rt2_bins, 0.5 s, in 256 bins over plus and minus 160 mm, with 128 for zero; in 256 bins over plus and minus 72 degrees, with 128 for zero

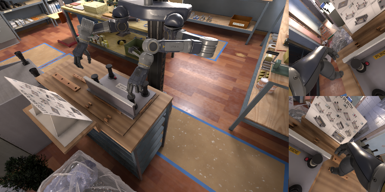R 507 -229 1073, 2 0 -100, 99 -13 2, 50, tips 15 15 125, 24 79 125, 7 80 126, -10 41 66, -21 39 59. L 565 200 1072, 2 0 -100, -99 13 -2, 50, tips 15 -14 124, 24 -79 126, 6 -79 126, -10 -41 66, -21 -40 59. Base. Camera 985 506 1605, -57 -35 -75, -48 88 -4

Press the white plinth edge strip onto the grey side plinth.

1 128 128 128 128 128 128 121 128 128 128 128 128 128 128 128 128 128 128 128 128 128 128 128 128 128 128 128 128 122 128 128 128 128 128 128 128 128 128 128 128 128 128 128 128 128 128 128
